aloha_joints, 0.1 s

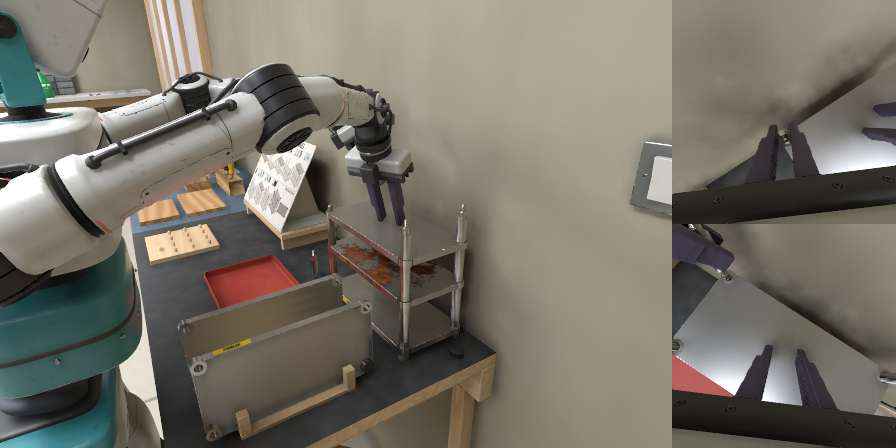R joints 109 -3 -122 47 121 -60 17, 658 21 249, 32 16 -93, 45 -89 0, 36. L joints 105 24 -107 56 104 -59 7, 718 169 289, 46 -19 -87, -39 -92 -1, 18. Torso joints 385. Base. Camera 192 -678 582, 39 84 -38, 89 -44 -5
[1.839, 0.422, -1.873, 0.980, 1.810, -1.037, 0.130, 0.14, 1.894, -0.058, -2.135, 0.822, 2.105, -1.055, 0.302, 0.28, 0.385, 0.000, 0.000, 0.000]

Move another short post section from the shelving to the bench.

[1.832, 0.498, -1.865, 1.038, 1.792, -1.017, 0.115, 0.00, 1.900, -0.054, -2.122, 0.822, 2.104, -1.075, 0.298, 0.29, 0.385, 0.000, 0.000, 0.000]
